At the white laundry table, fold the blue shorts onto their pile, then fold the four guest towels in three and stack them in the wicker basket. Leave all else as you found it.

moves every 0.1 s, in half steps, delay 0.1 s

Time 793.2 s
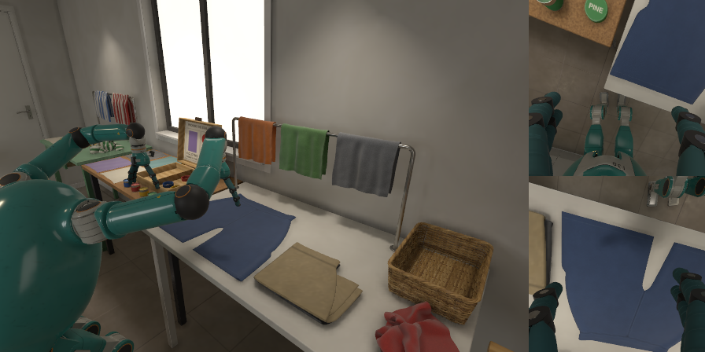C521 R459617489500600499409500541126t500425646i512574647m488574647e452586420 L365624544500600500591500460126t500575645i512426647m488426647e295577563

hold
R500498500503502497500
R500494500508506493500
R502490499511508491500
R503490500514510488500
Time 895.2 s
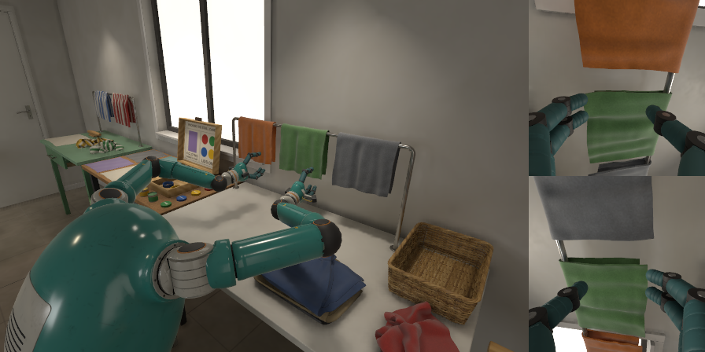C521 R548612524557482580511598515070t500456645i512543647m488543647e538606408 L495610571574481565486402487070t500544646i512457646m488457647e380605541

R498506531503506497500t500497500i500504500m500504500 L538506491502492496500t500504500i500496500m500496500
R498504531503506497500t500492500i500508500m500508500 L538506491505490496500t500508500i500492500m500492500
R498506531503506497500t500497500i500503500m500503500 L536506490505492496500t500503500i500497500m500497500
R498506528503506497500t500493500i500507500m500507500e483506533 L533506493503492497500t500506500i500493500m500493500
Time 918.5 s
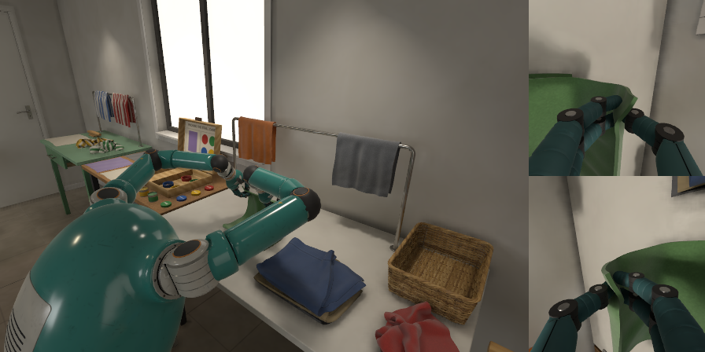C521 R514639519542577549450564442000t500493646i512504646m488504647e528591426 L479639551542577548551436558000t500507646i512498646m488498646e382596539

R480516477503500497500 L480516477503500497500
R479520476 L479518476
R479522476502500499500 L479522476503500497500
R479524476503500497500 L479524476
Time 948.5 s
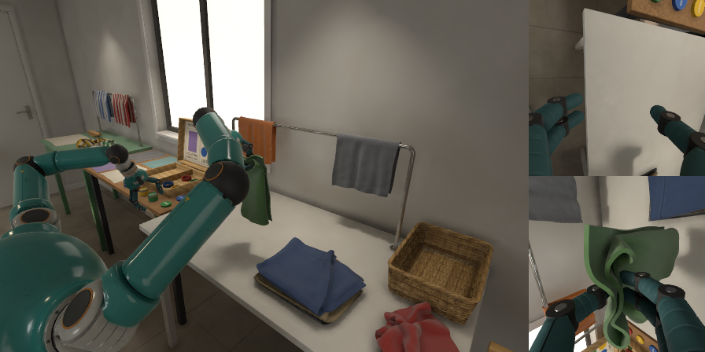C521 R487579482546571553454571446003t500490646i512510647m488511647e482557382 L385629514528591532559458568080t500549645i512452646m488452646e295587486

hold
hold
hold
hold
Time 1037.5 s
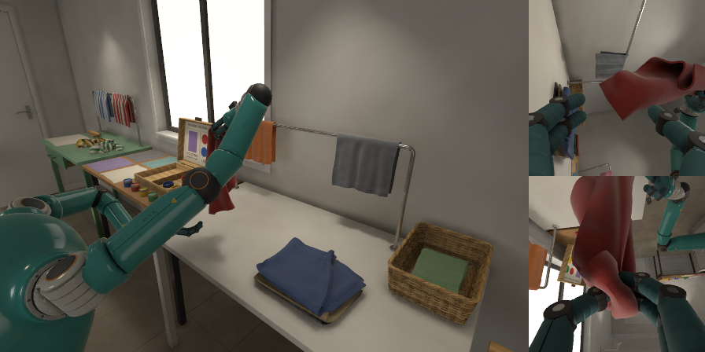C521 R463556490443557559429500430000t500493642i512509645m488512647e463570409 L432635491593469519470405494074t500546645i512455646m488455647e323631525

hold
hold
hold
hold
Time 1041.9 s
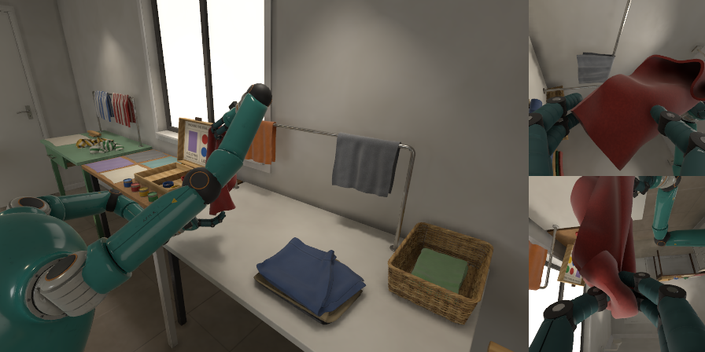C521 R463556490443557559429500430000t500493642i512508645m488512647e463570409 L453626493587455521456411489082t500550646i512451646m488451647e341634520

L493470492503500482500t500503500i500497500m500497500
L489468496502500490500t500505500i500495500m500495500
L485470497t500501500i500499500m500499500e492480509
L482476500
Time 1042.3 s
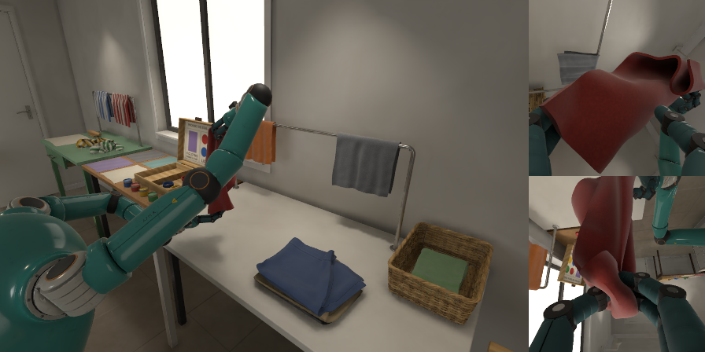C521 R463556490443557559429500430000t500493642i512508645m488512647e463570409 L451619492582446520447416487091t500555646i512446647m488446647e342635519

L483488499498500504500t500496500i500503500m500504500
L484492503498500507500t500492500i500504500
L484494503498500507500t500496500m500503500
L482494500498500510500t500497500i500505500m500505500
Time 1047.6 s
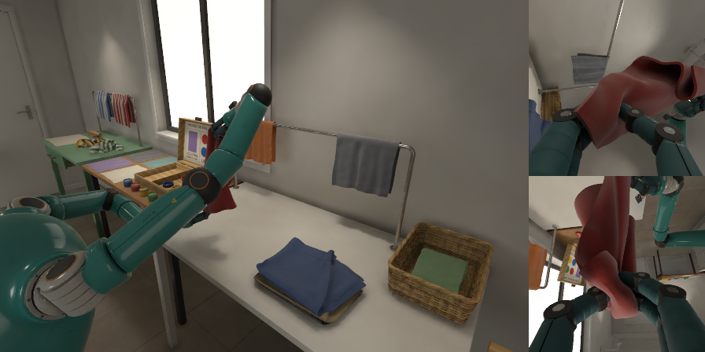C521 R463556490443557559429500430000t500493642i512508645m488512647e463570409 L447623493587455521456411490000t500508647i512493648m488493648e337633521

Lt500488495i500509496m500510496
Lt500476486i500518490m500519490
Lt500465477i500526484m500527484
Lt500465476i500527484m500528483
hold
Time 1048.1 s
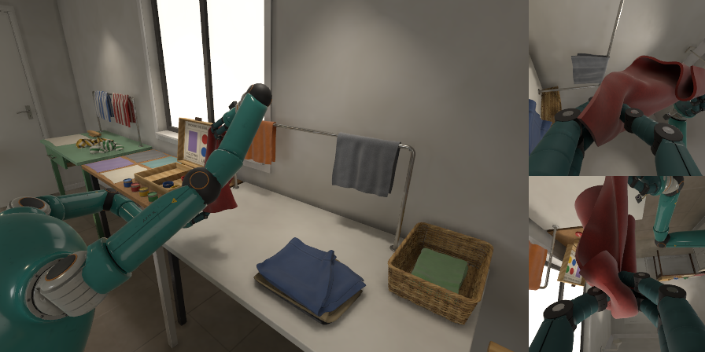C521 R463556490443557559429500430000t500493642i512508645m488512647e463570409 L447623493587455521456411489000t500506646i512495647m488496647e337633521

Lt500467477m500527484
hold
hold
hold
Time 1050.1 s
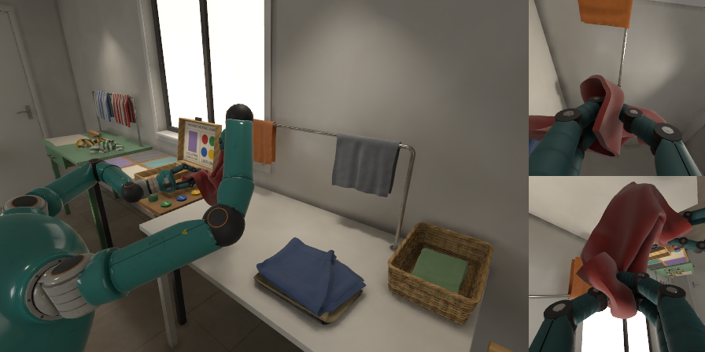C521 R474569489484558580402500481000t500494642i512508645m488511646e479582385 L435594504588487546488401494000t500506646i512496647m488496647e329602526

R507526499500526500500 L483450514489486515500
R506526500500526500500 L485448516489486515500
R504526502500524500500e501498480 L486450515489486515500
R506528500500524500500e501498483 L486448515489488515500
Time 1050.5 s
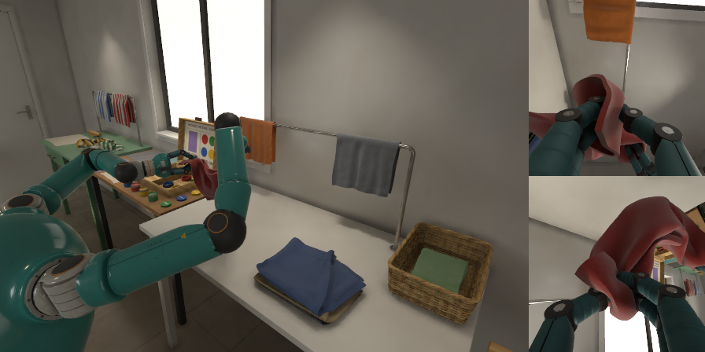C521 R475574489500558582400500501000t500494641i512508645m488511646e480583380 L432584507583500555500400501000t500505646i512496647m488496647e327590524

R504526499500522500500m500476487e501498489 L486450512489488515500
R501526502500522500500 L486452512490488513500
R501524502500522500500i500479489 L489456512491488511500
R500524500500520500500 L489458512491488511500
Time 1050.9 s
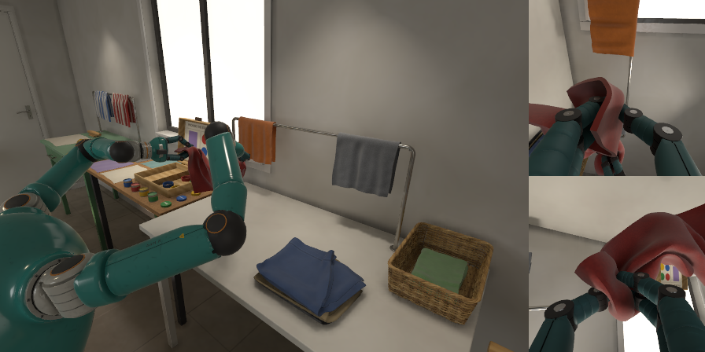C521 R476580489514557581402500518000t500494641i512508645m488510646e480582377 L429573510577513562509401509000t500505646i512496647m488496647e327580521

R500522500500518500500 L489460509492490512500
R500522500500516500500 L491462508494492511500
R500520500500514500500 L494468508494492508500
R501516502500512500500 L495472507495494507500
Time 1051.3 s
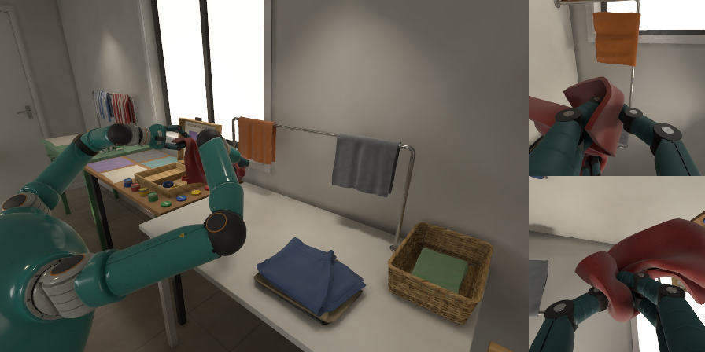C521 R477585489525557578405500531000t500494641i512508645m488509646e480582378 L427565512571523566517403515000t500505646i512496647m488496647e329574518

R500508500500508500500 L495484504495496504500
L498494501498498501500
hold
hold
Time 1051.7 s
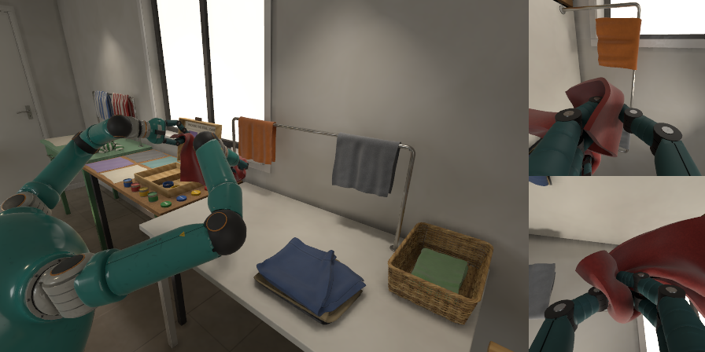C521 R477587489529557577406500535000t500494641i512508645m488509646e480583378 L426562513569526567519403518000t500505646i512496647m488496647e330571516

hold
hold
Rt500521487i500480489m500478488
Rt500508495i500493496m500491495
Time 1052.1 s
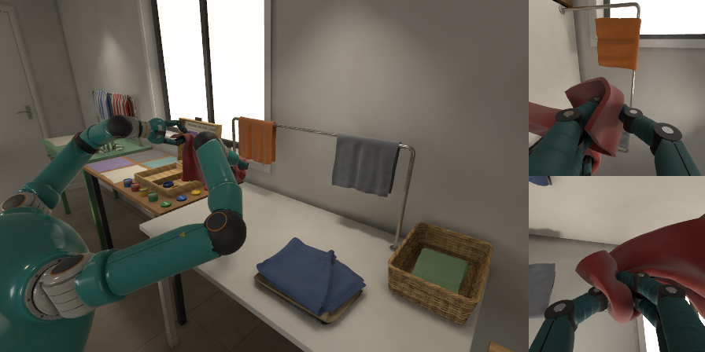C521 R477587489529557577406500535000t500494641i512508645m488509646e480583378 L426562513569526567519403518000t500505646i512496647m488496647e330571516

Rt500482503i500517501m500515500
Rt500466504i500529502m500528501
Rt500462504i500533502m500533501
Rt500475502m500523501
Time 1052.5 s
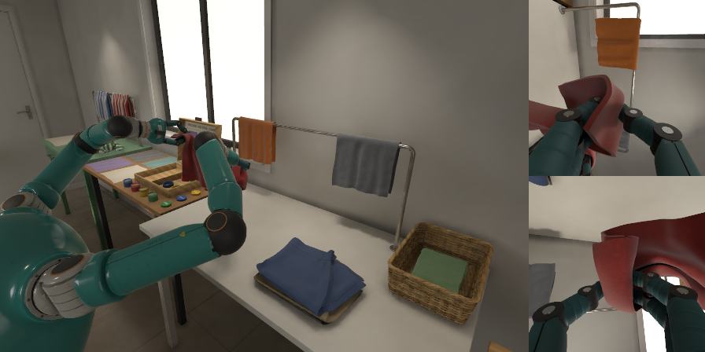C521 R477587489529557577406500535033t500474645i512524647m488525647e480583378 L426562513569526567519403518000t500505646i512496647m488496647e330571516

Rt500490500i500511500m500510500
Rt500499500
hold
hold
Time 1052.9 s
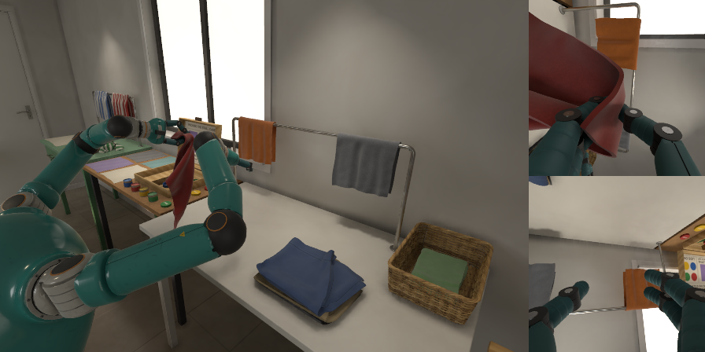C521 R477587489529557577406500535065t500458646i512541647m488540647e480583378 L426562513569526568519403518000t500505646i512496647m488496647e330571516

hold
R502502490503496500500 L503494503
R502502477504494499500 L505488506498498501500
R501500467506494498500 L507484508498496501500
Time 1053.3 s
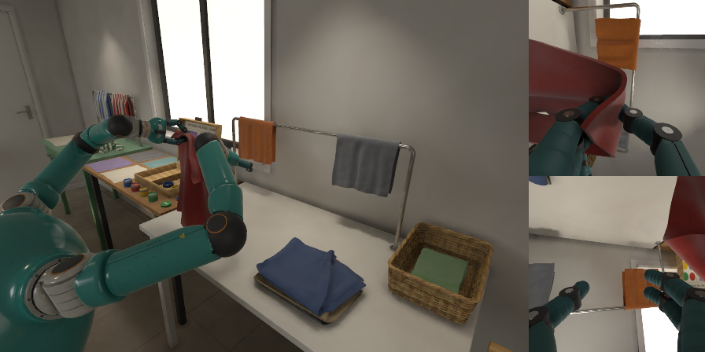C521 R477587488528556578406500534065t500458646i512541647m488540647e480583377 L426561514569526568519403518000t500505646i512496647m488496647e330571516

R500502466506492498500 L507480508
R494502466507490499500 L508478509498496501500
R490502464509488498500 L509478511
R483504465510486497500 L512478511498496501500e506484489
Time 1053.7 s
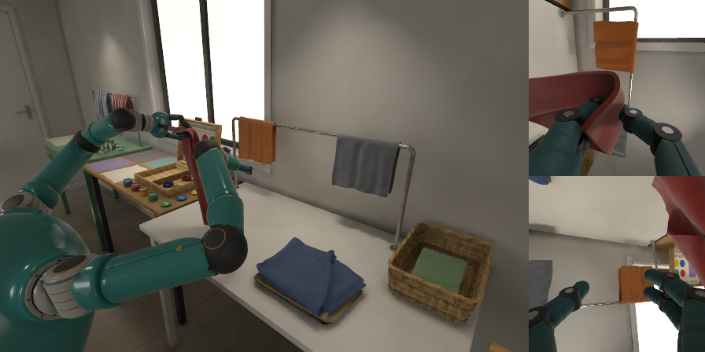C521 R476587480523552582404499528065t500458646i512541647m488540647e481585367 L428557516567528569519404520000t500505646i512496647m488496647e333569515

R478510469510484497500 L511476509498496501500e510482487
R475518471510484499500 L509474511498496501500
R472524471510484499500 L509476513498496501500
R472528474509484498500 L509480511498496501500
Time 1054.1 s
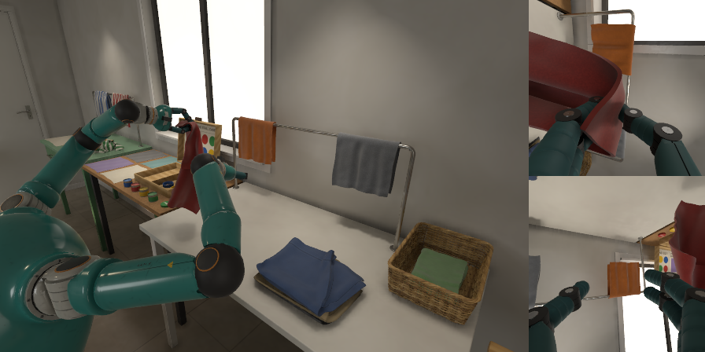C521 R471590474514545588401499516065t500458646i512541647m488540647e480587354 L431552519564529571519404522000t500505646i512496647m488496647e335566512

R472532477509484498500 L508482509498496501500
R473530481509486498500 L507482508
R477524486507490499500 L505486506500498500500
R485514492 L503492503
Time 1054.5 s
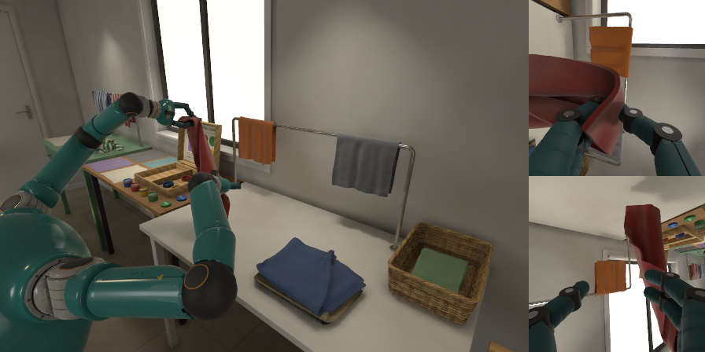C521 R465596469506538592400500506065t500458646i512541647m488540647e478589344 L432548521563530572520405523000t500505646i512496647m488496647e338564510

hold
hold
hold
hold
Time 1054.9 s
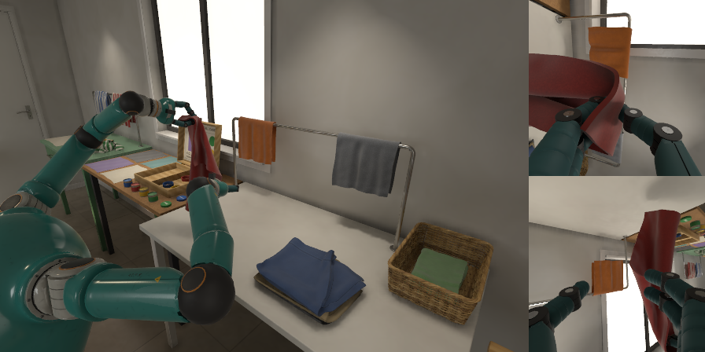C521 R464597468504537593400500505065t500458646i512541647m488540647e477589342 L432547521562530572520405523000t500505646i512496647m488496647e338564510

hold
hold
hold
hold
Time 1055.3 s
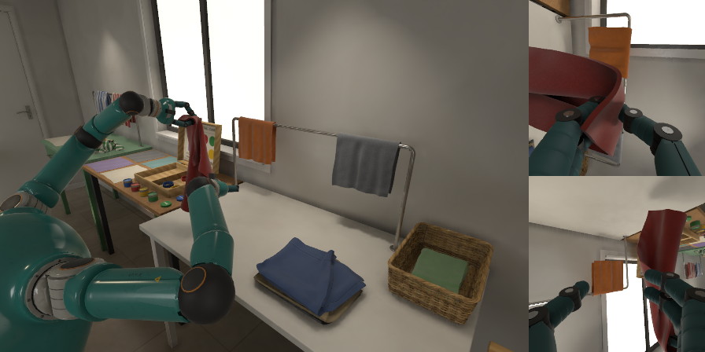C521 R464597468504537593400500505065t500458646i512541647m488540647e477589342 L432547521562530572519405523000t500505646i512496647m488496647e338564510

R500502500
L500500500498500501500
hold
hold
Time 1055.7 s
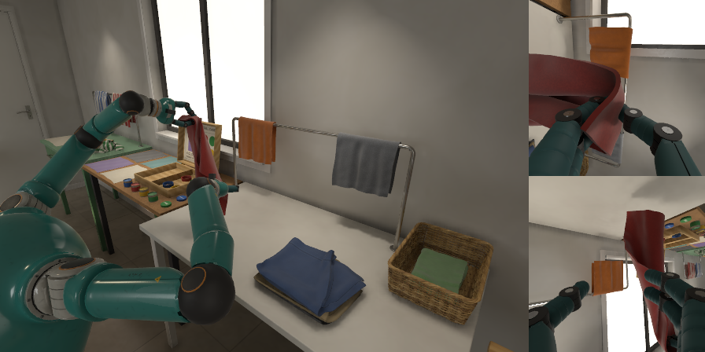C521 R464597468504537593400500505065t500458646i512541647m488540647e477589342 L432547521562531572520405524000t500505646i512496647m488496647e338564510

hold
hold
hold
hold
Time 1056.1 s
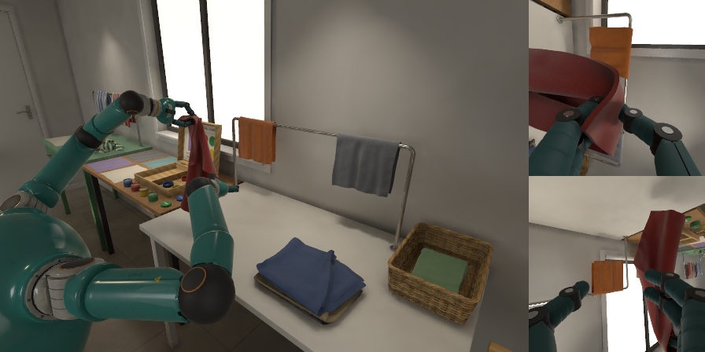C521 R464597468504537593400500505065t500458646i512541647m488540647e477589342 L432547521562531572520405524000t500505646i512496647m488496647e338563510

hold
hold
hold
hold
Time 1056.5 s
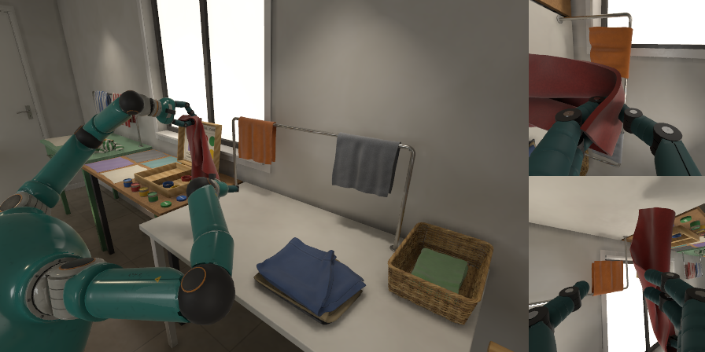C521 R464597468504537593400500505065t500458646i512541647m488540647e477589342 L432547521562531572520405524000t500505646i512496647m488496647e338563510

hold
hold
hold
hold
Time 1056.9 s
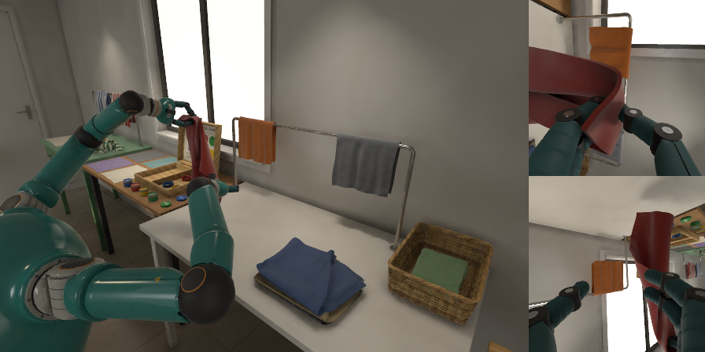C521 R464597468504537593400500505065t500458646i512541647m488540647e477589342 L432547521562531572520405524000t500505646i512496647m488496647e338563510

hold
hold
hold
hold
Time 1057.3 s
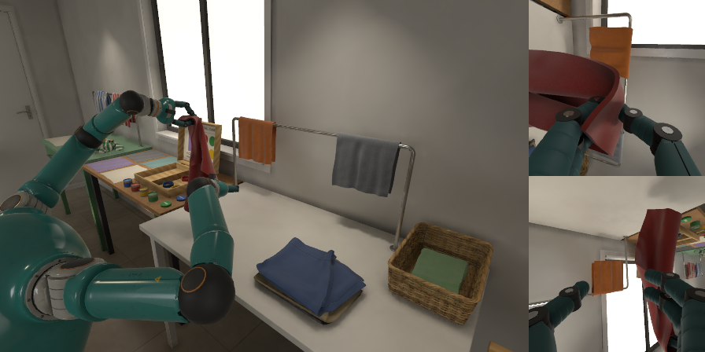C521 R464597468504537593400500505065t500458646i512541647m488540647e477589342 L432547521562531572520405524000t500505646i512496647m488496647e338563510

hold
hold
hold
hold
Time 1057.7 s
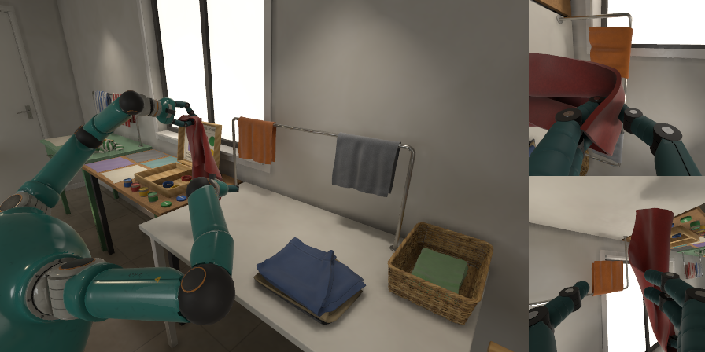C521 R464597468504537593400500505065t500458646i512541647m488540647e477589342 L432547521562531572520405524000t500505646i512496647m488496647e338563510

hold
hold
hold
hold
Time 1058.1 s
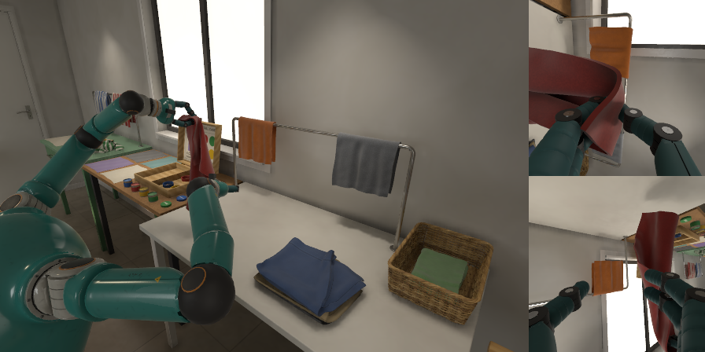C521 R464597468504537593400500505065t500458646i512541647m488540647e477589342 L432547521562531572520405524000t500505646i512496647m488496647e338563510

hold
hold
hold
hold
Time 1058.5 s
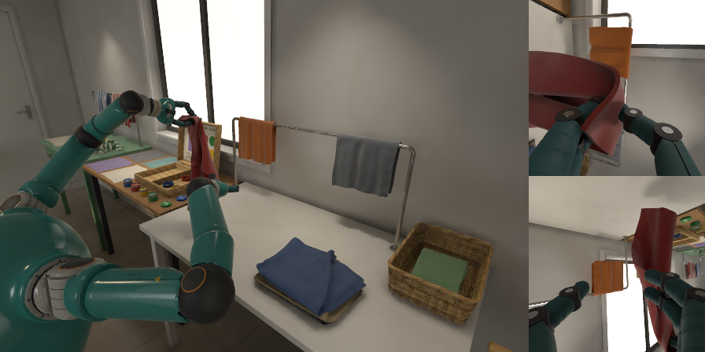C521 R464597468504537593400500505065t500458646i512541647m488540647e477589342 L432547521562531572520405524000t500505646i512496647m488496647e338563510

hold
hold
hold
hold
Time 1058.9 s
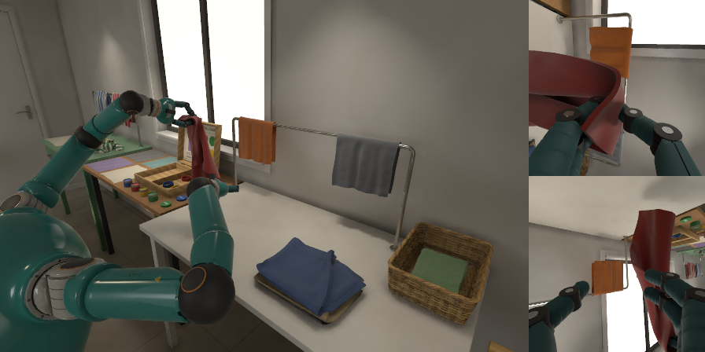C521 R464597468504537593400500505065t500458646i512541647m488540647e477589342 L432547521562531572520405524000t500505646i512496647m488496647e338563510

hold
hold
hold
hold
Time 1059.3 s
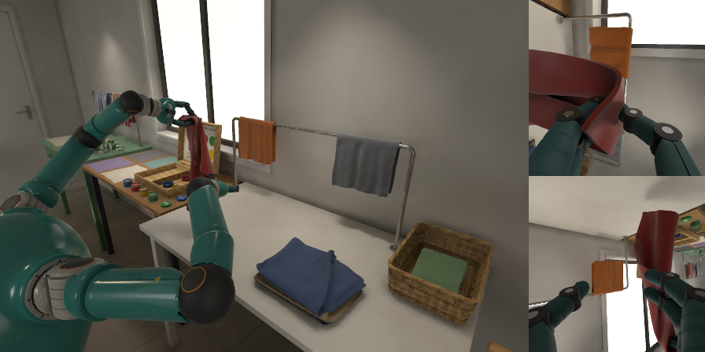C521 R464597468504537593400500505065t500458646i512541647m488540647e477589342 L432547521562531572520405524000t500505646i512496647m488496647e338563510

hold
hold
hold
hold
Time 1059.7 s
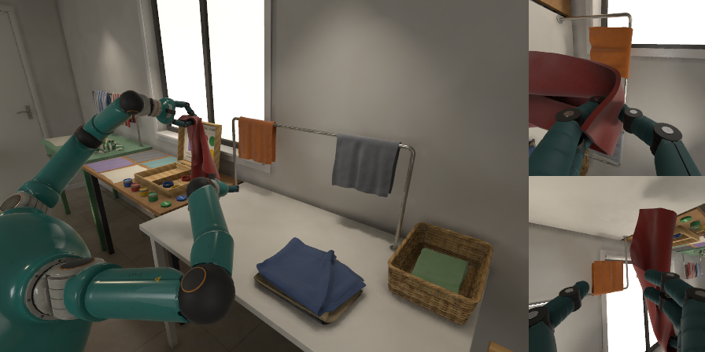C521 R464597468504537593400500505065t500458646i512541647m488540647e477589342 L432547521562531572520405524000t500505646i512496647m488496647e338563510

hold
hold
hold
hold
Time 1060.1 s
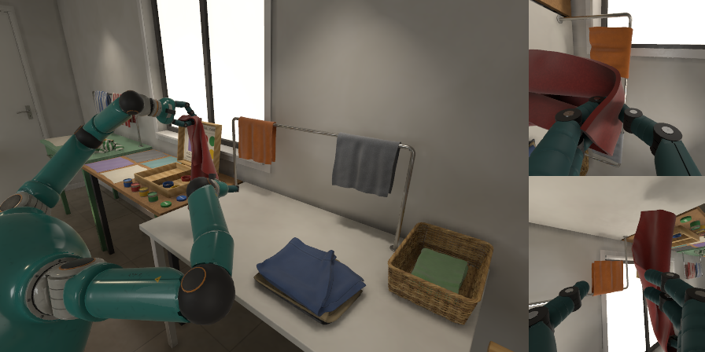C521 R464597468504537593400500505065t500458646i512541647m488540647e477589342 L432547521562531572520405524000t500505646i512496647m488496647e338563510

hold
hold
hold
hold
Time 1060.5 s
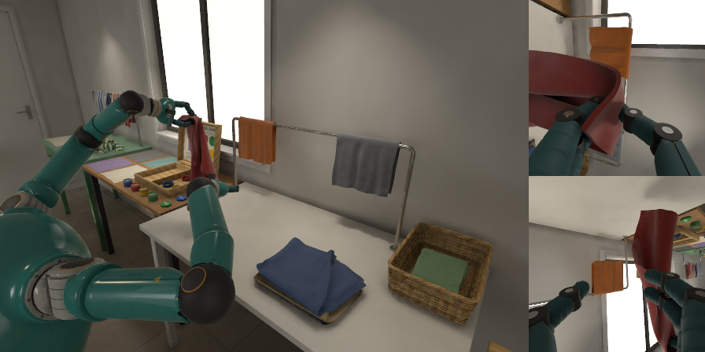C521 R464597468504537593400500505065t500458646i512541647m488540647e477589342 L432547521562531572520405524000t500505646i512496647m488496647e338563510

hold
hold
hold
hold
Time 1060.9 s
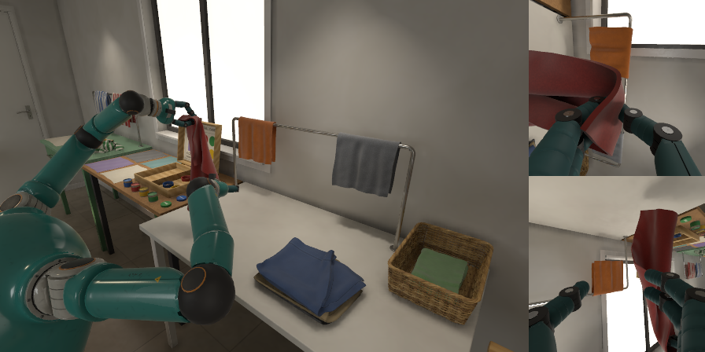C521 R464597468504537593400500505065t500458646i512541647m488540647e477589342 L432547521562531572520405524000t500505646i512496647m488496647e338563510

hold
hold
hold
hold
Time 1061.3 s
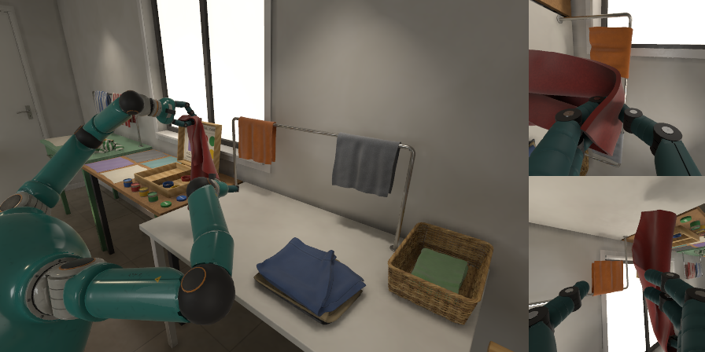C521 R464597468504537593400500505065t500458646i512541647m488540647e477589342 L432547521562531572520405524000t500505646i512496647m488496647e338563510

hold
hold
hold
hold
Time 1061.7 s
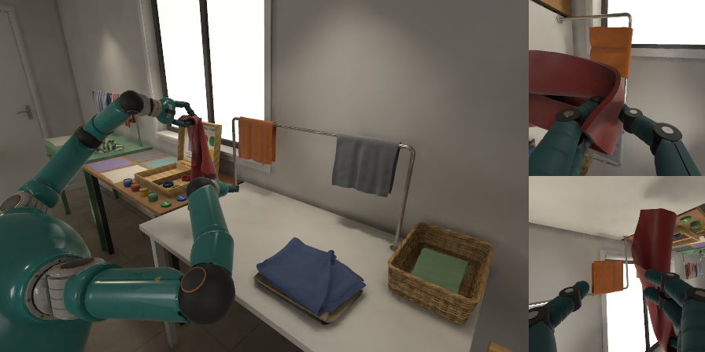C521 R464597468504537593400500505065t500458646i512541647m488540647e477589342 L432547521562531572520405524000t500505646i512496647m488496647e338563510

hold
hold
hold
hold
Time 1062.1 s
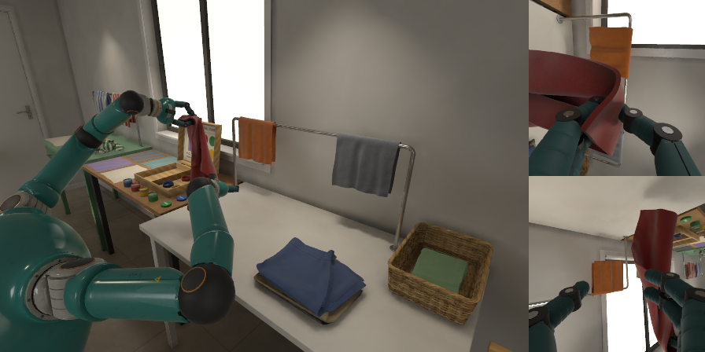C521 R464597468504537593400500505065t500458646i512541647m488540647e477589342 L432547521562531572520405524000t500505646i512496647m488496647e338563510

hold
hold
hold
hold
